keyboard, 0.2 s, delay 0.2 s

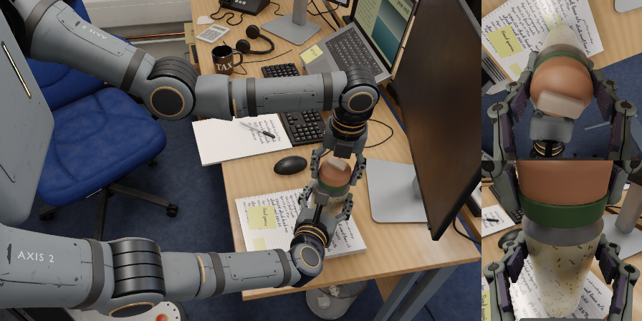R 194 703 537, 41 21 89, 91 0 -42, 75. L 195 639 539, 0 100 0, 97 0 -25, 71. Camera 872, -1 74 67, 100 1 0

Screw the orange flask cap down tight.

R> z30 L> x9
